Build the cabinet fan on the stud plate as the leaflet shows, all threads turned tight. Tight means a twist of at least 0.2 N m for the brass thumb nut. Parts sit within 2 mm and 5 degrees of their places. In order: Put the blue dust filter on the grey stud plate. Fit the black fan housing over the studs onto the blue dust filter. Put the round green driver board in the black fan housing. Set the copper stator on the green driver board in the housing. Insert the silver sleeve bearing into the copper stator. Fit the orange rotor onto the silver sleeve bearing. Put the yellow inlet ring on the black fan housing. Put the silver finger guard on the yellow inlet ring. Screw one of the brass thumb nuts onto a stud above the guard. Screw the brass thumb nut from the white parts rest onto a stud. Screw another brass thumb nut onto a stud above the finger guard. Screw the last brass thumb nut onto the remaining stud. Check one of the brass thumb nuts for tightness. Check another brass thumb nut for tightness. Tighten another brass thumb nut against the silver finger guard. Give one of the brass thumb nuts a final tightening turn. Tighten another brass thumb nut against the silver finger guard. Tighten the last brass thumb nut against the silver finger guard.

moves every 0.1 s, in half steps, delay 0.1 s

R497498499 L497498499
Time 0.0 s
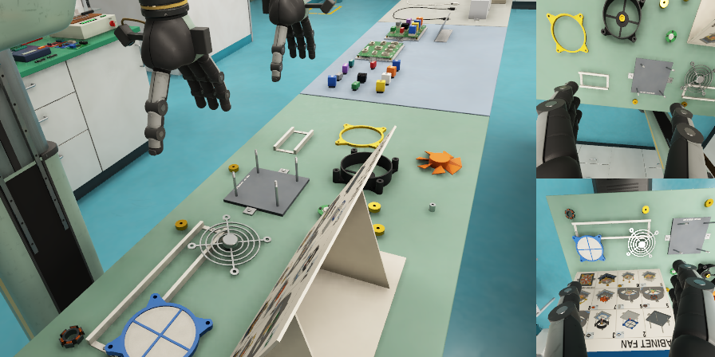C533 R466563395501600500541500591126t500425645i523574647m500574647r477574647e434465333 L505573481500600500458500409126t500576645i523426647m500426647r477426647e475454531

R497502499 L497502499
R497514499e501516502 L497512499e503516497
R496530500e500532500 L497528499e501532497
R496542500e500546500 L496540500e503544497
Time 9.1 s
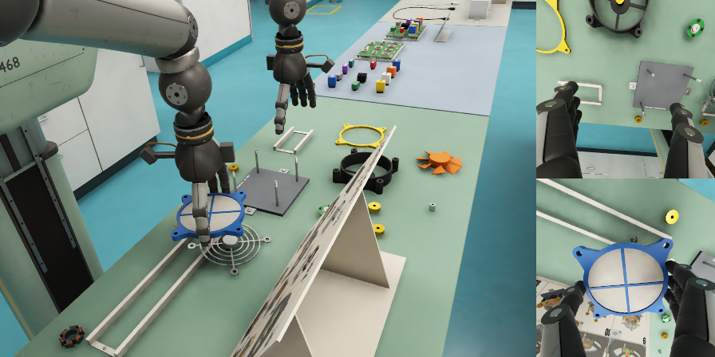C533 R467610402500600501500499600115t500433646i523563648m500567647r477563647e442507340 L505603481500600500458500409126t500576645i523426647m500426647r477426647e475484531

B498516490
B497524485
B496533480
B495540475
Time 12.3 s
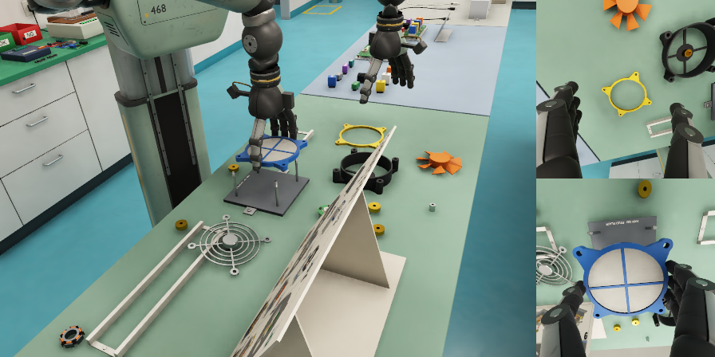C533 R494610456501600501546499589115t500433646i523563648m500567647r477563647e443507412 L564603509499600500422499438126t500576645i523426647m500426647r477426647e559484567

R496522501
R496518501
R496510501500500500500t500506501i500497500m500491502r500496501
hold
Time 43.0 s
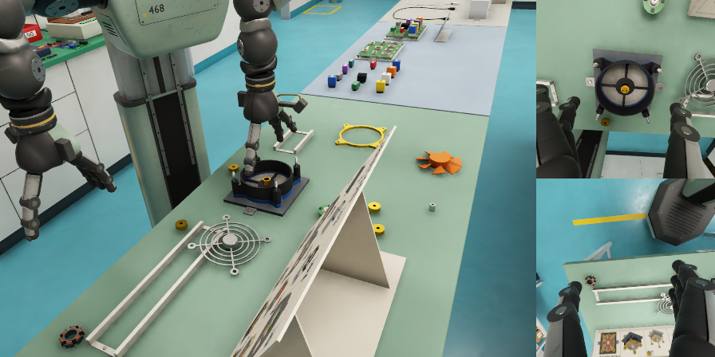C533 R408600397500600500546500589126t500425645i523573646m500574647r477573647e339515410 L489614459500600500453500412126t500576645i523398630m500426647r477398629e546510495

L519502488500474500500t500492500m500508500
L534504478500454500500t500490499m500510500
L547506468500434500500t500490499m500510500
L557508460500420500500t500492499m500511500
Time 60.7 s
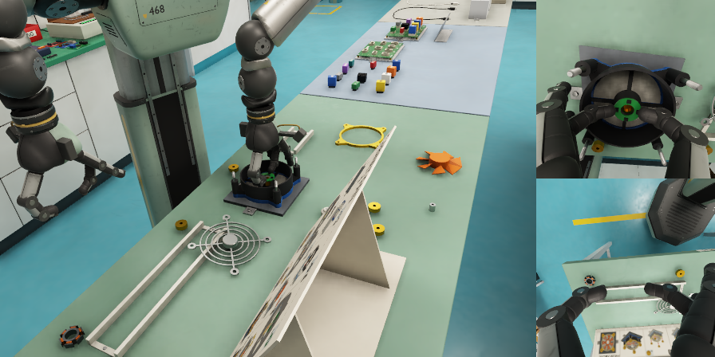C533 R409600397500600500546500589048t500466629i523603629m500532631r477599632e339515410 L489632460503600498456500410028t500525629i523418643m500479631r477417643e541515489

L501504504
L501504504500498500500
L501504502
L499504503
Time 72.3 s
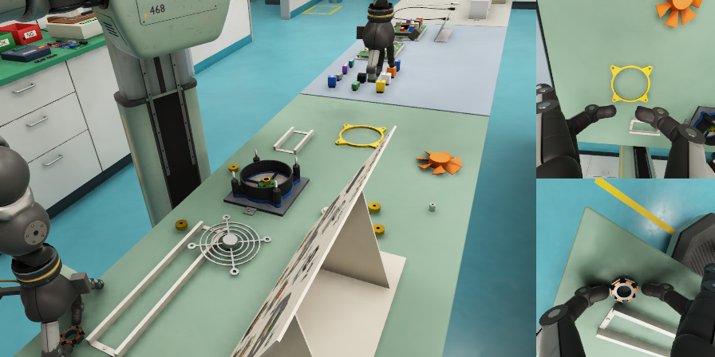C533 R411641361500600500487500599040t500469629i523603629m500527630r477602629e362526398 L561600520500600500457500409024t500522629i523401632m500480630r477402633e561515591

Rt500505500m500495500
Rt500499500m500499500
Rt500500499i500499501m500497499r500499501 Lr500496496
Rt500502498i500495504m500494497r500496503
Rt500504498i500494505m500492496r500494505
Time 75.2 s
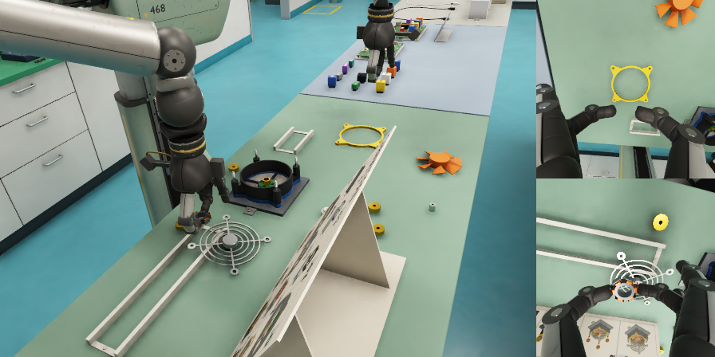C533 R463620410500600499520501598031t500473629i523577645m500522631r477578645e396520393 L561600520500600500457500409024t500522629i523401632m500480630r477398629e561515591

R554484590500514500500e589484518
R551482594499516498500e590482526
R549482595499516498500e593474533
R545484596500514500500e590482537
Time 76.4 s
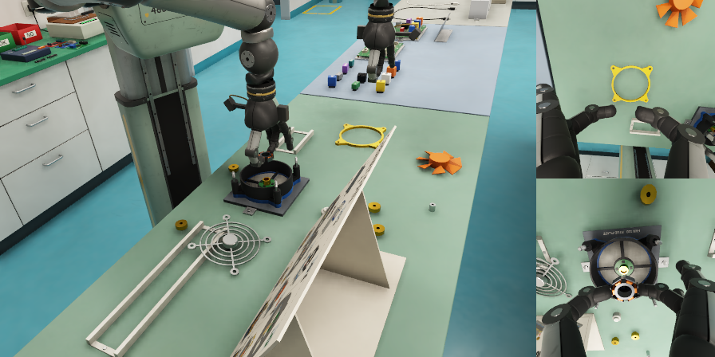C533 R490621459499600498545502589031t500473629i523577645m500522631r477578645e446514413 L561600520500600500457500409024t500522629i523401632m500480630r477398629e561515591

R496544500
R496534501
R498522501e502524499
R498508501e499514498
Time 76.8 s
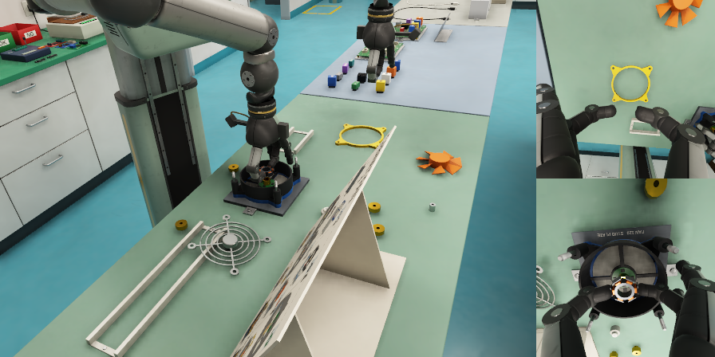C533 R490629459499600498545502590031t500473629i523577645m500522631r477578645e447521413 L561600520500600500457500410024t500522629i523401632m500480630r477398629e561515591

R497502499499502498500e499506498
Re500504500
hold
hold
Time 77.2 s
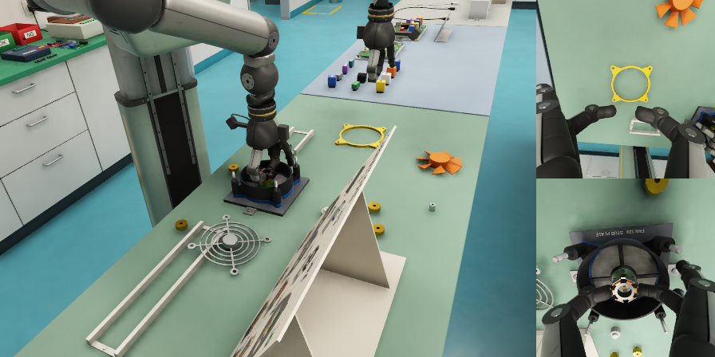C533 R490630459500600498545502589031t500473629i523577645m500522631r477578645e447523413 L561600520500600500457500409024t500522629i523401632m500480630r477398629e561514591

hold
R496498501
R496498500
hold
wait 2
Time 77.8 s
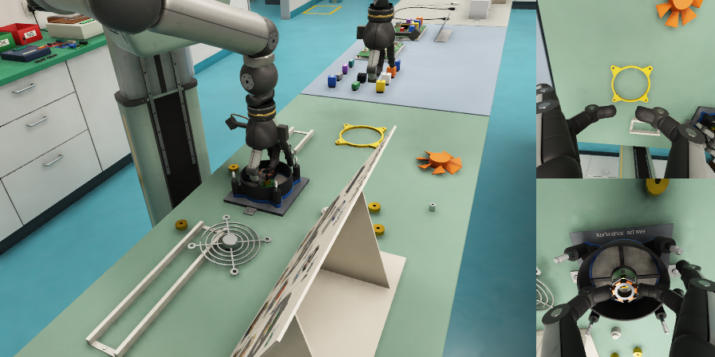C533 R490630459500600498545502589031t500473629i523577645m500522631r477578645e447523413 L561600520500600500457500409024t500522629i523401632m500480630r477398629e561514591

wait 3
Rm500491496
hold
R496500501
R496504500500498500500
R497506497500496500500
R497506497
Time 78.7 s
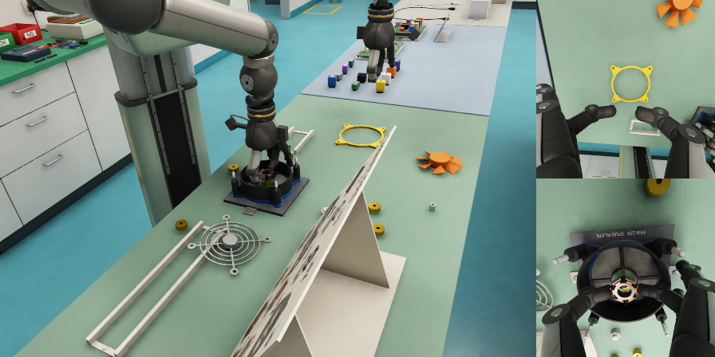C533 R490631459500600498544502590031t500473629i523577645m500522630r477578645e447523413 L561600520500600500457500409024t500522629i523401632m500480630r477398629e561514591

R497506499
R498506501
R498504501
R497504499
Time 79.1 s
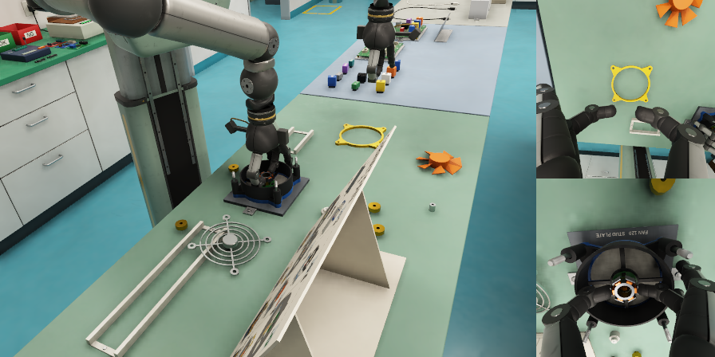C533 R490632459500600498544502590031t500473629i523577645m500522630r477578645e447524413 L561600520500600500457500409024t500522629i523401632m500480630r477398629e561514591

hold
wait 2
Rt500503499m500495498
Rt500501500m500499500
Rt500499500m500501500
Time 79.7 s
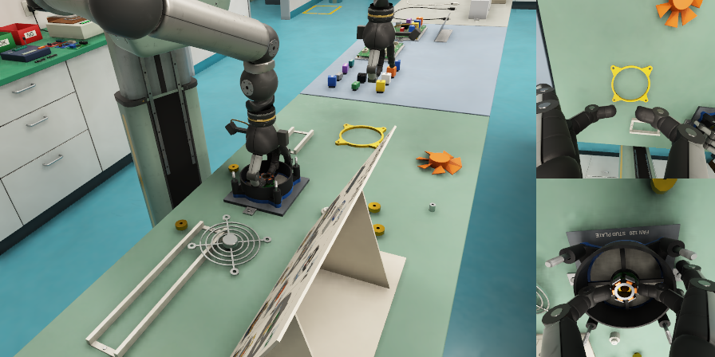C533 R490633458500600498544502590031t500473629i523577645m500522630r477578645e447525413 L561600520500600500457500409024t500522629i523401632m500480630r477398629e561514591

hold
Rt500499500
Rt500498500m500501500
Rt500496500i500505498m500505500r500505498
Rt500495500
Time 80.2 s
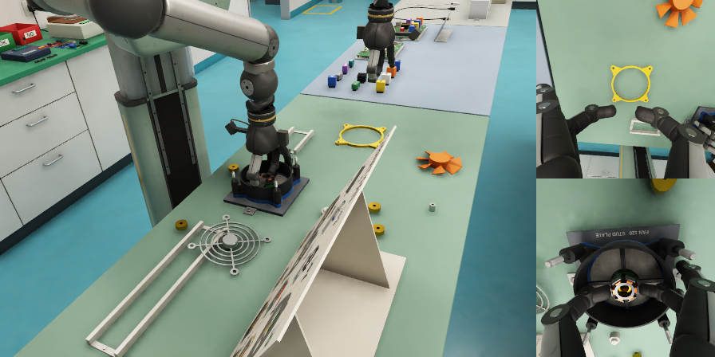C533 R490633459500600498544502590034t500472629i523577645m500524631r477578645e447525413 L561600520500600500457500409024t500522629i523401632m500480630r477398629e561514591

Rt500495500m500506500r500504498
Rt500494500m500507500
Rt500494500
Rt500493500m500508500
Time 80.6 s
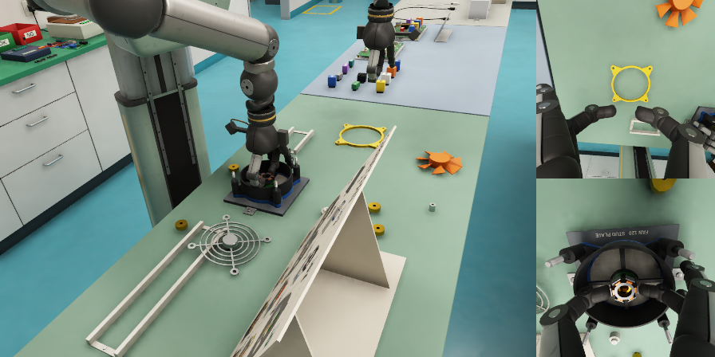C533 R490633459500600498544502590035t500471628i523582643m500524629r477582643e447525413 L561600520500600500457500409024t500522629i523401632m500480630r477398629e561514591

Rt500493501m500509501
Rt500493501m500510502
Rt500492501
R498496501t500492502m500511503
R498494501t500491502m500512503
R497494499
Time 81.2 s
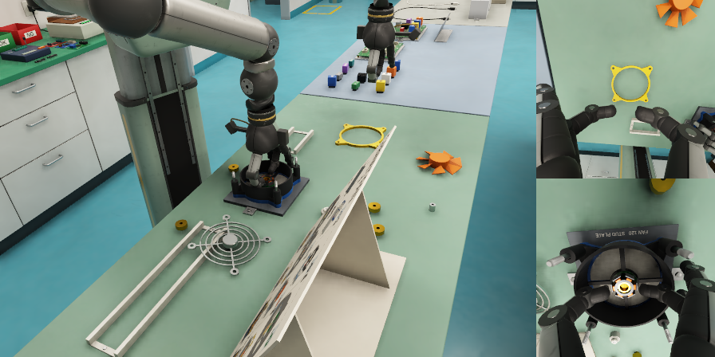C533 R490632459500600498544502590038t500470628i523582643m500525630r477582643e447525413 L561600520500600500457500409024t500522629i523401632m500480630r477398629e561514591

R497494499m500511502
hold
Rt500492502
L497498499
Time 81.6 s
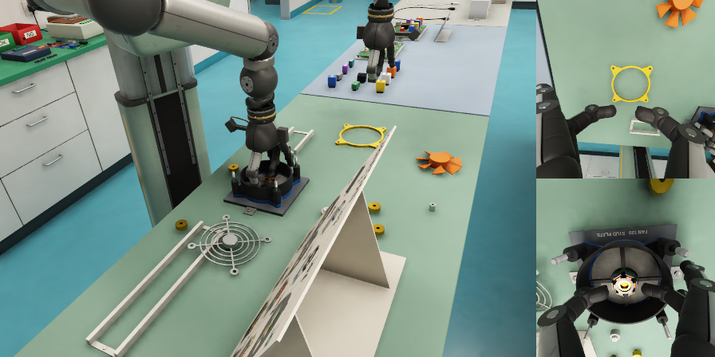C533 R490631459500600498544502590042t500469628i523582643m500528631r477582643e447524413 L561600520500600500457500409024t500522629i523401632m500480630r477398629e561514591

hold
hold
R496482500t500494500i500517489m500506501r500519487 L500502485
R493458499t500501500i500521486m500501500r500520486 L505506464
R483432490t500502501i500517488m500495499r500516489 L509510438
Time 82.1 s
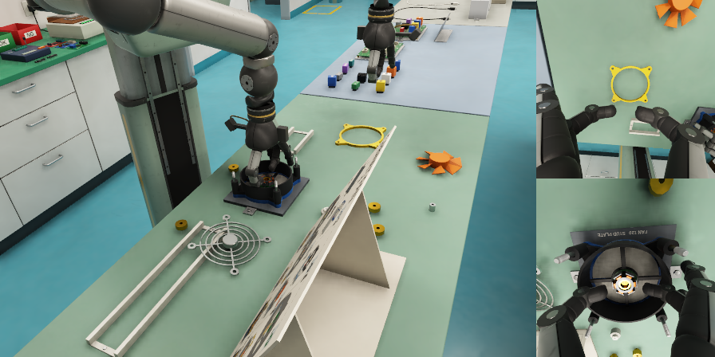C533 R490630458500600497544502590049t500465630i523585641m500532631r477586641e447523412 L561601519500600500457500409024t500522629i523401632m500480630r477398629e562513589

R466416475t500505500i500504497m500490497r500503498 L512514418
R445430460i500503498m500499500r500502498e440446464 L515518408
R426450446501500502500t500500499m500499500r500501499e418458453 L515518403
R415470439t500502498i500500501m500497499r500499500e408472453 L515518403497498499500
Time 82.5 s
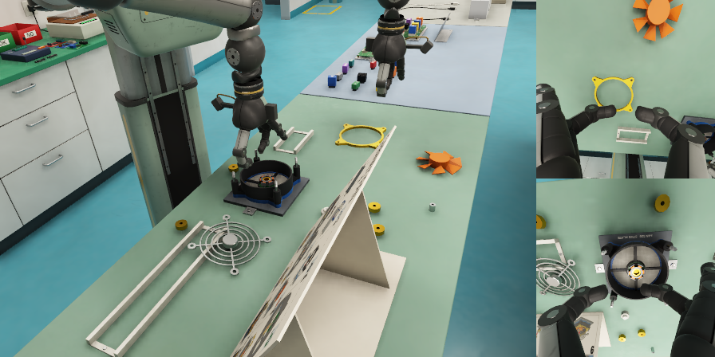C533 R483615453500600498544502590041t500468630i523600631m500526630r477600631e437512407 L564604502500600501457501410024t500522629i523401632m500480630r477398629e567506570

R414480438t500500499i500500499m500501501r500501499 L515518403
R414482438502500499500t500502500m500501501 L517518403
R414484438i500502498 L517518404499500498500
R412484436m500501500 L517518404
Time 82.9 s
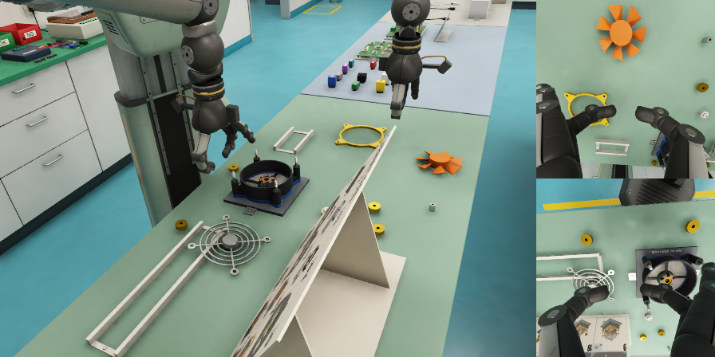C533 R465609440500600499544501590040t500469628i523601630m500527630r477601630e415508397 L567609480500600500458500409024t500522629i523401632m500480630r477398629e568505548

R414484436e381490488 L516518405e486528402
R412484436e376494496 L515520403
R414482438501500502500e375500505 L516520405
R414482436e374508514 L517520403
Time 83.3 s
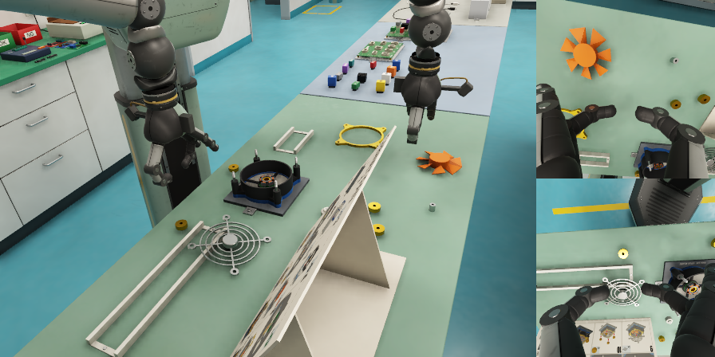C533 R446606426500600499544501590040t500470629i523603629m500528631r477602629e387506394 L571614459500600501458500409024t500522629i523401632m500480630r477398629e565510527

R414484436e382510524 L518522406
R415484439e387514530 L516530418
R416484437e388522537 L513540432
R416484437500500500500e403524543 L508542462499498498500
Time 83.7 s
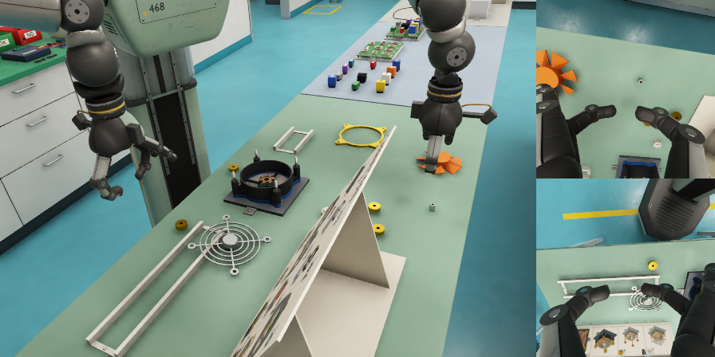C533 R427603412500600500544500590040t500470629i523603629m500528631r477602629e359509400 L574619438500600501458500409024t500522629i523401632m500480630r477398629e555517505

R420484442e416528543 L505536485
R442490459e449522529 L504520500
R462496475e473508518
R484498487
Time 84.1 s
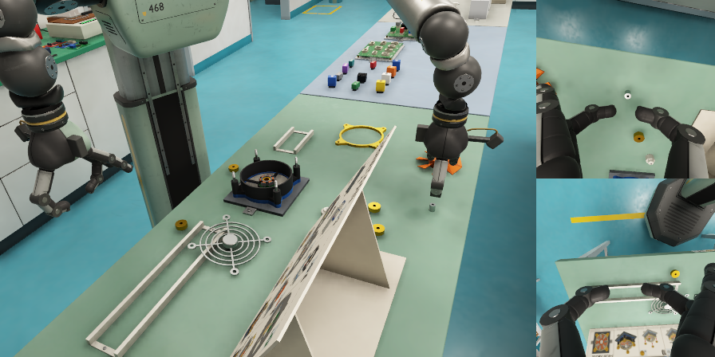C533 R410600399501600500544499590040t500470629i523603629m500528631r477602629e340515409 L575627432500600501459501409024t500522629i523401632m500480630r477398629e549524497

hold
R501500502 L499498503
hold
hold
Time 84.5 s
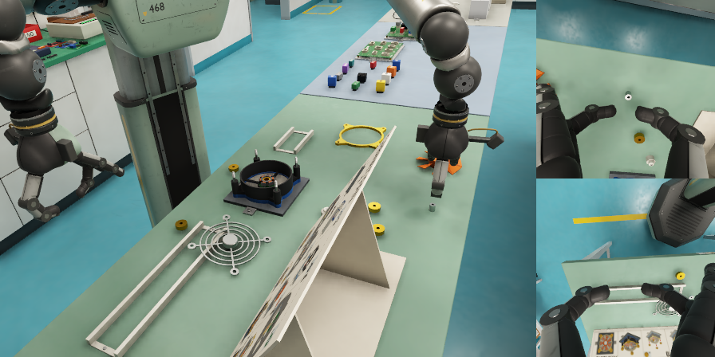C533 R408600397500600500544500590040t500470629i523603629m500528631r477602629e339515410 L575627432500600500459500409024t500522629i523401632m500480630r477398629e549524497

hold
R501496504 L500498506
R502496506
hold
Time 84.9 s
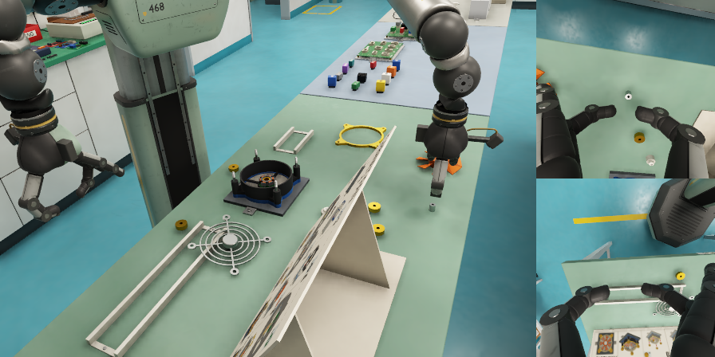C533 R408600398500600500544500590040t500470629i523603629m500528631r477602629e339515410 L575627433500600500459500409024t500522629i523401632m500480630r477398629e550524497

hold
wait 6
L494516502
L492532501
L494540502
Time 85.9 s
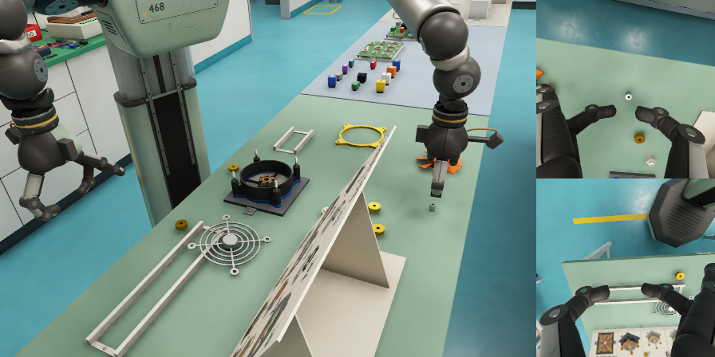C533 R409600398500600500544500590040t500470629i523603629m500528631r477602629e339515410 L575628433500600500459500409024t500522629i523401632m500480630r477398629e549525497

L498540501
L497534503
L499524503
L500512504
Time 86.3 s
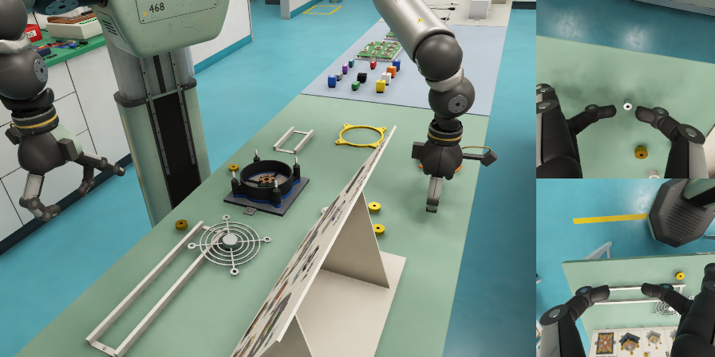C533 R409600398500600500544500590040t500470629i523603629m500528631r477602629e339515410 L574637432500600500459500409024t500522629i523401632m500480630r477398629e547531495

hold
hold
hold
Lt500496500m500503500
Lt500495500m500505500
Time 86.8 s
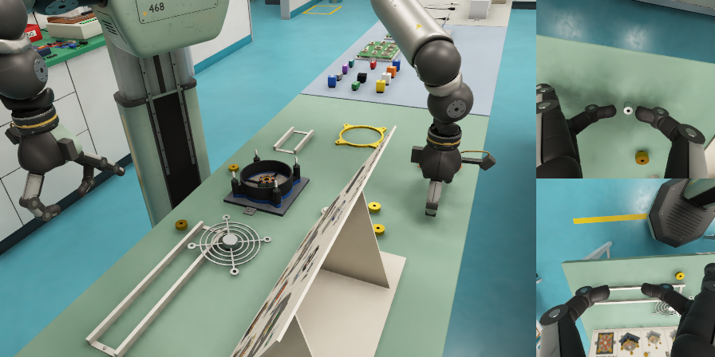C533 R409600398500600500544500590040t500470629i523603629m500528631r477602629e339515410 L574638432500600500459500409024t500522629i523401632m500480630r477398629e547532495

hold
Lt500496500m500505500
Lt500497500m500505500
Lt500497500m500505500
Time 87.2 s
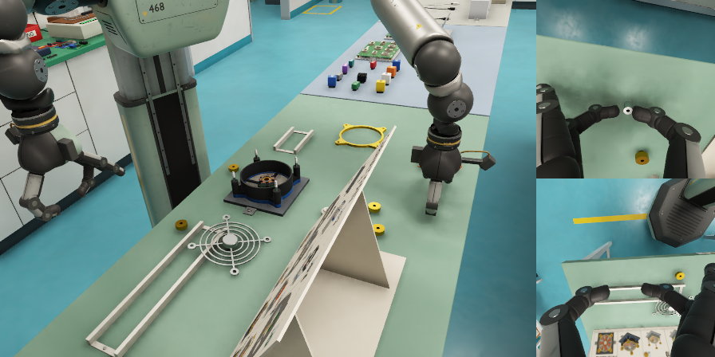C533 R409600398500600500544500590040t500470629i523603629m500528631r477602629e339515410 L574638432500600500459500409014t500517629i523401632m500485630r477398629e547532495

Lt500497500m500505500
Lt500496500m500505500
Lt500500499m500502499
Lt500497497i500499499m500506496r500503502
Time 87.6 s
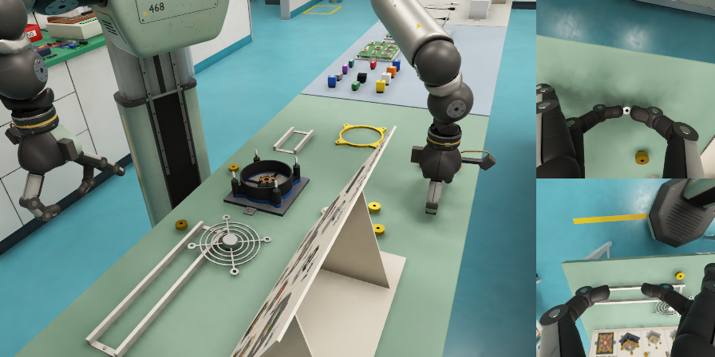C533 R409600398500600500544500590040t500470629i523603629m500528631r477602629e339515410 L574638432500600500459500409007t500515630i523401632m500490631r477398629e547532495

Lt500494495i500502501m500511493r500506505
Lt500493495i500505504m500511492r500506505
Lt500492496i500505504m500512493r500506505
Li500504503r500506505
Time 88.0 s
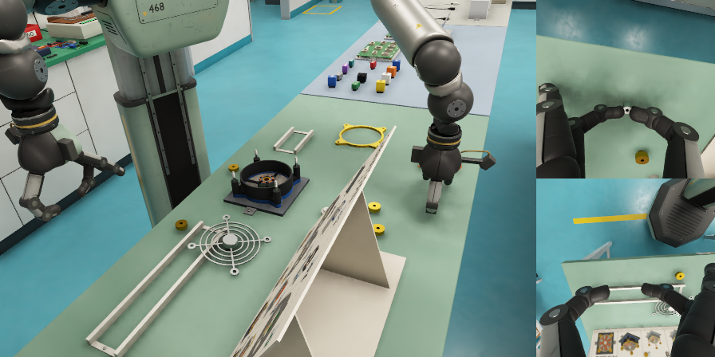C533 R409600398500600500544500590040t500470629i523603629m500528631r477602629e339515410 L574638432500600500459500409005t500514628i523406636m500491630r477402633e547532495

Li500503502r500507505
Lr500507504
hold
L500492504i500502501r500506503
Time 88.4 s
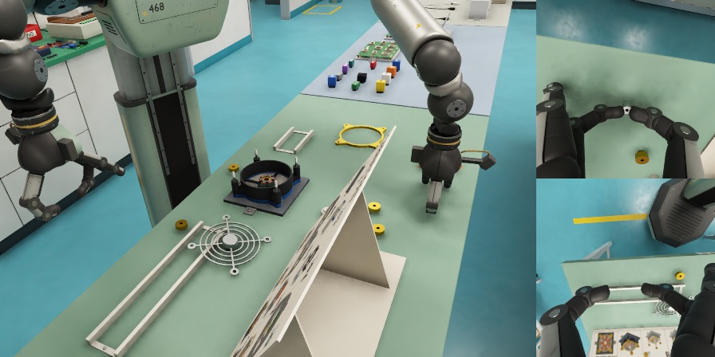C533 R408600398500600500544500590040t500470629i523603629m500528631r477602629e339515410 L574638432500600500459500409005t500514628i523410640m500491630r477410639e547532495

L500480504i500502501r500507504
L491458506498500501500i500503502r500507504
L476436510i500504502r500507503
L448438517
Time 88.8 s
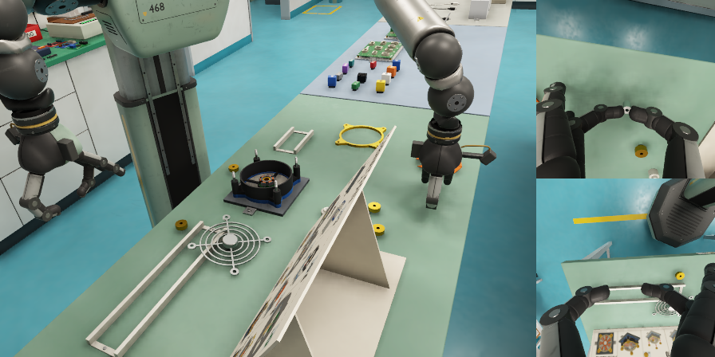C533 R409600398500600500544500590040t500470629i523603629m500528631r477602629e339515410 L573634433500600500459500409005t500514628i523413641m500491630r477418643e549528497

L418458527500502500500
L399476532i500503501
L392482533501502502500
L392484533i500504502
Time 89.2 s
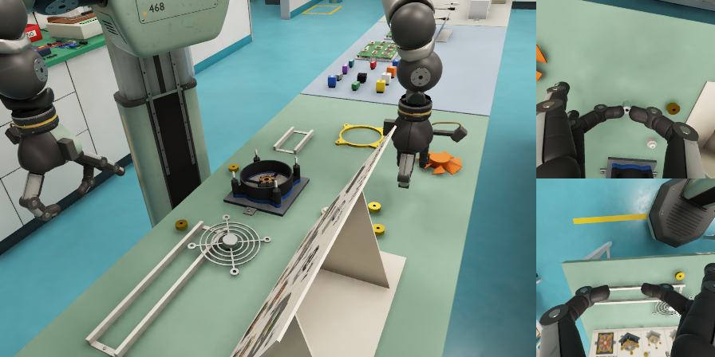C533 R408600398500600500544500590040t500470629i523603629m500528631r477602629e339515410 L558624438501600499458500409005t500514628i523417643m500491630r477422645e556519506

L391484535i500504502
L391482535500502500500
L391482535
L395482534501502502500e490488485
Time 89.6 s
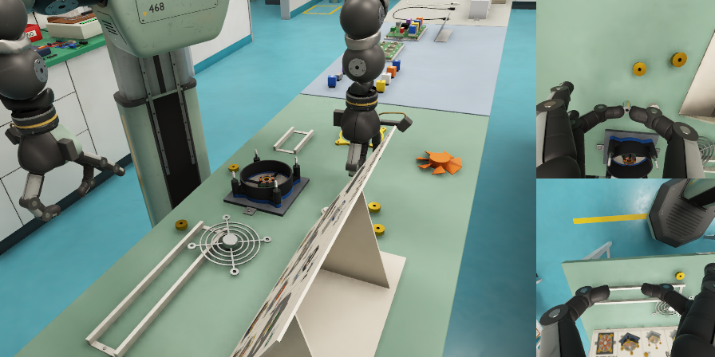C533 R409600398500600500544500590040t500470629i523603629m500528631r477602629e339515410 L534621445501600499457499410005t500514628i523421645m500491630r477422645e558517509

L391482535
L393482535503502501500
L391484535
L395484534500502500500
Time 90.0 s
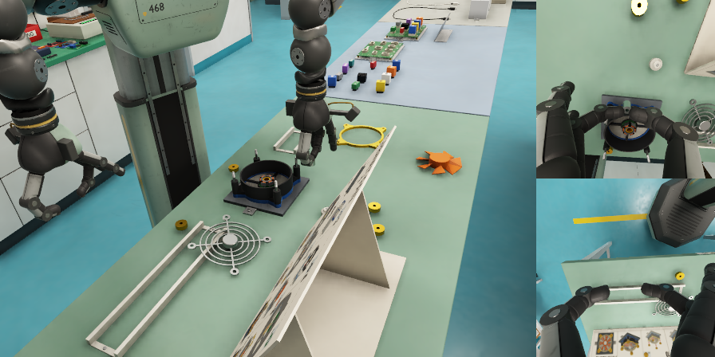C533 R408600398500600500544500590040t500470629i523603629m500528631r477602629e339515410 L511617453501600499456500410005t500514628i523422645m500491630r477422645e555515505

L397484533e464494454
L420498526500502500500e466492458
L455524516e475508469
L486544508
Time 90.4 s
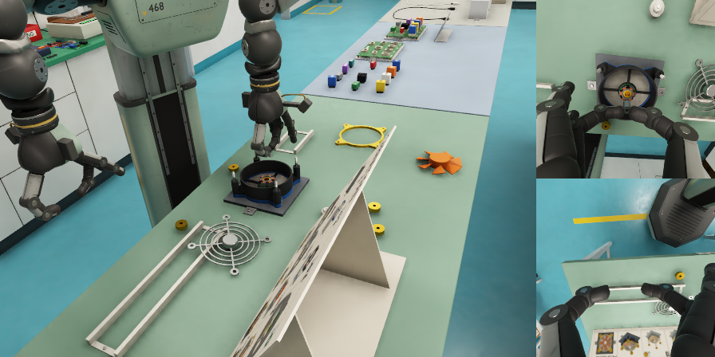C533 R408600398500600500544500590040t500470629i523603629m500528631r477602629e339515410 L490615460501600499455500411005t500514628i523422645m500491630r477422645e547514495

L500550504
L503544503
L501536502
L499522503
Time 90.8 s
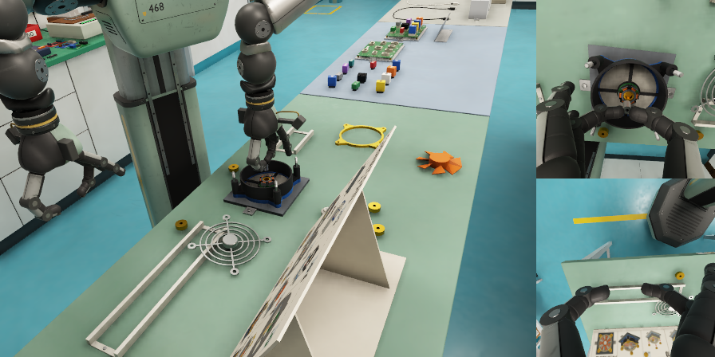C533 R409600398500600500544500590040t500470629i523603629m500528631r477602629e339515410 L488625460501600499454500411005t500514628i523422645m500491630r477422645e546520493

hold
L501500502
hold
hold
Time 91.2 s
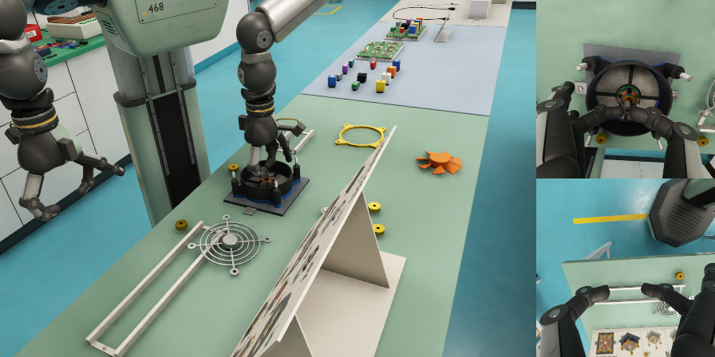C533 R408600398500600500544500590040t500470629i523603629m500528631r477602629e339515410 L488628460501600499454500411005t500514628i523422645m500491630r477422645e545522493

hold
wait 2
L500500500
hold
hold
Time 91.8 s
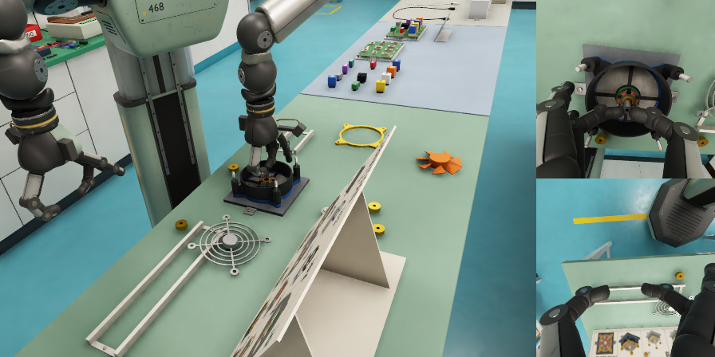C533 R408600398500600500544500590040t500470629i523603629m500528631r477602629e339515410 L488628460501600499454500411005t500514628i523422645m500491630r477422645e545522493

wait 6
L501502502
L502506499500498500500
L500508500
hold
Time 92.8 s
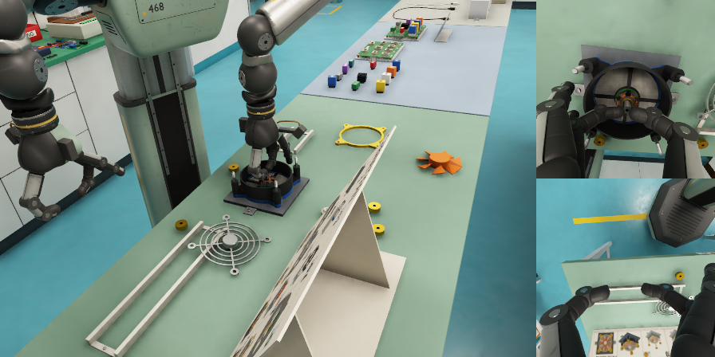C533 R409600398500600500544500590040t500470629i523603629m500528631r477602629e339515410 L489629459501600499455500411005t500514628i523422645m500491630r477422645e545523492

L501502502
L501500502t500493497m500513492
hold
hold
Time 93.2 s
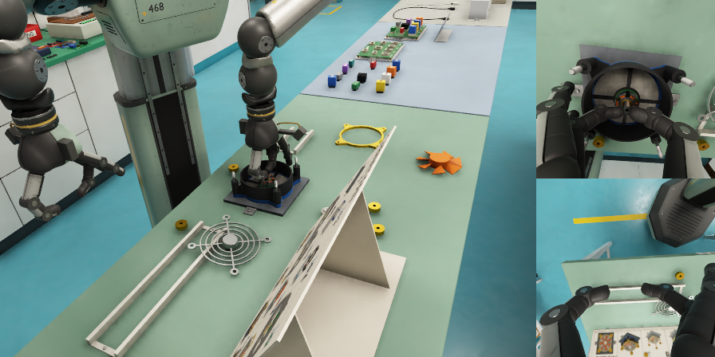C533 R408600398500600500544500590040t500470629i523603629m500528631r477602629e339515410 L488630459501600499455500411005t500514629i523422645m500491630r477422645e545524492

L501500502
hold
hold
R501498502
L501498502
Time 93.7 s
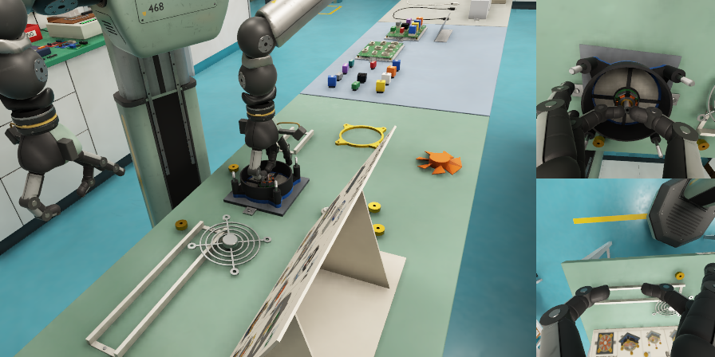C533 R408600398500600500544500590040t500470629i523603629m500528631r477602629e339515410 L488630459501600499455500411005t500514629i523422645m500491630r477422645e545524492

L500498504
L498498505
hold
hold
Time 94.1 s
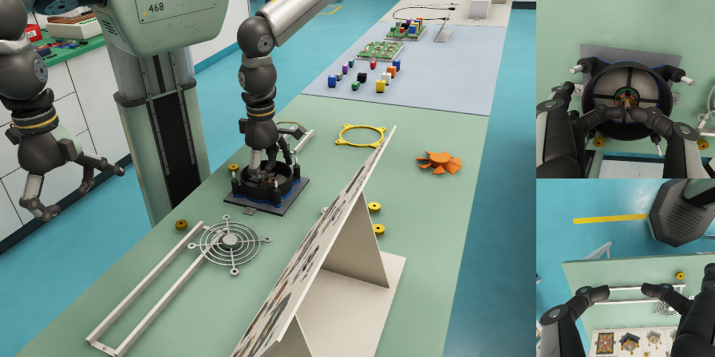C533 R409600398500600500544500590040t500470629i523603629m500528631r477602629e339515410 L488630460501600499455500411005t500514630i523422645m500492630r477422645e545523492

L501498502t500491494m500511493
L502498499
L504500500m500509496
Lm500505499
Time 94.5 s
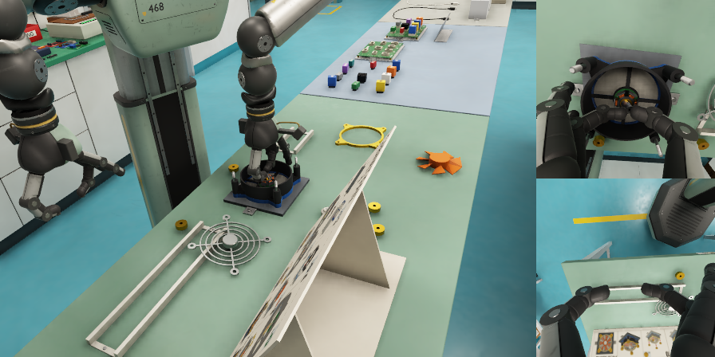C533 R409600398500600500544500590040t500470629i523603629m500528631r477602629e339515410 L488630459501600499455500411002t500515631i523422645m500495626r477422645e545523492

Lt500491494m500503502
L501498504i500499499m500504502r500498500
L500498504
L497498503t500489493m500506500r500499500
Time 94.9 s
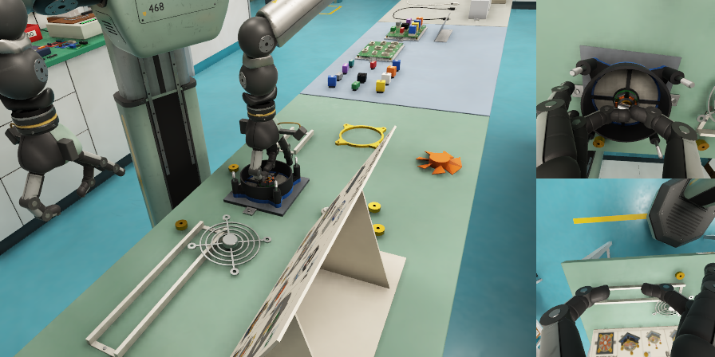C533 R409600398500600500544500590040t500470629i523603629m500528631r477602629e339515410 L489630459501600499455500411000t500514631i523422645m500499624r477422645e545523492

L496500501
L496500501t500488492i500501500m500506499r500501500
L497498503m500507499r500502500
L500498504i500501501
